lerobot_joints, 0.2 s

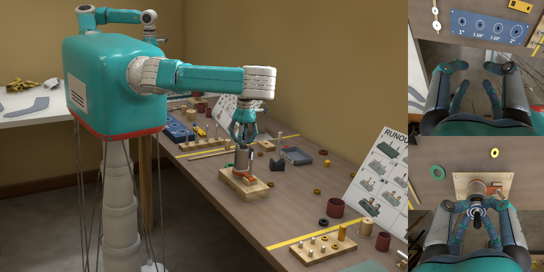R joints 69 78 -77 125 -94 75 24, 362 -309 185, 0 0 -100, -79 -61 0, 28, tips 0 -20 123, 21 0 123, 0 22 122, -21 0 123. L joints 70 97 -58 122 -74 90 0, 351 396 324, 0 0 -100, 73 -68 0, 40, tips 0 27 123, 27 0 123, 0 -26 123, -27 0 123. Torso joints 543. Base. Camera -548 -1395 771, 52 76 -38, 83 -55 3
{"right_j1.pos": 68.9, "right_j2.pos": 78.1, "right_j3.pos": -77.5, "right_j4.pos": 125.3, "right_j5.pos": -93.9, "right_j6.pos": 75.3, "right_j7.pos": 24.5, "right_grip.pos": 22, "right_thumb_x.pos": 0.0, "right_thumb_y.pos": -19.8, "right_thumb_z.pos": 122.9, "right_index_x.pos": 21.1, "right_index_y.pos": 0.0, "right_index_z.pos": 122.8, "right_middle_x.pos": 0.0, "right_middle_y.pos": 21.8, "right_middle_z.pos": 122.5, "right_ring_x.pos": -20.6, "right_ring_y.pos": 0.0, "right_ring_z.pos": 122.9, "left_j1.pos": 69.7, "left_j2.pos": 97.2, "left_j3.pos": -58.1, "left_j4.pos": 122.2, "left_j5.pos": -74.1, "left_j6.pos": 89.8, "left_j7.pos": -0.1, "left_grip.pos": 32, "left_thumb_x.pos": 0.0, "left_thumb_y.pos": 26.9, "left_thumb_z.pos": 123.0, "left_index_x.pos": 26.5, "left_index_y.pos": 0.0, "left_index_z.pos": 122.9, "left_middle_x.pos": 0.0, "left_middle_y.pos": -26.4, "left_middle_z.pos": 123.0, "left_ring_x.pos": -26.9, "left_ring_y.pos": 0.0, "left_ring_z.pos": 123.1, "t1.pos": 542.5, "forward.pos": 0.0, "left.pos": 0.0, "turn_left.pos": 0.0}

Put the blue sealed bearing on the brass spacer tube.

{"right_j1.pos": 67.7, "right_j2.pos": 77.5, "right_j3.pos": -78.0, "right_j4.pos": 125.0, "right_j5.pos": -95.5, "right_j6.pos": 74.4, "right_j7.pos": 24.7, "right_grip.pos": 11, "right_thumb_x.pos": 0.0, "right_thumb_y.pos": -6.6, "right_thumb_z.pos": 116.3, "right_index_x.pos": 2.1, "right_index_y.pos": -2.0, "right_index_z.pos": 113.8, "right_middle_x.pos": 1.0, "right_middle_y.pos": 2.8, "right_middle_z.pos": 113.5, "right_ring_x.pos": -1.5, "right_ring_y.pos": -2.0, "right_ring_z.pos": 113.9, "left_j1.pos": 69.7, "left_j2.pos": 97.2, "left_j3.pos": -58.1, "left_j4.pos": 122.1, "left_j5.pos": -74.1, "left_j6.pos": 89.8, "left_j7.pos": -0.2, "left_grip.pos": 32, "left_thumb_x.pos": 0.0, "left_thumb_y.pos": 26.8, "left_thumb_z.pos": 122.9, "left_index_x.pos": 26.4, "left_index_y.pos": 0.0, "left_index_z.pos": 122.9, "left_middle_x.pos": 0.0, "left_middle_y.pos": -26.4, "left_middle_z.pos": 123.0, "left_ring_x.pos": -27.8, "left_ring_y.pos": 0.0, "left_ring_z.pos": 123.4, "t1.pos": 542.5, "forward.pos": -0.2, "left.pos": 0.0, "turn_left.pos": 0.0}
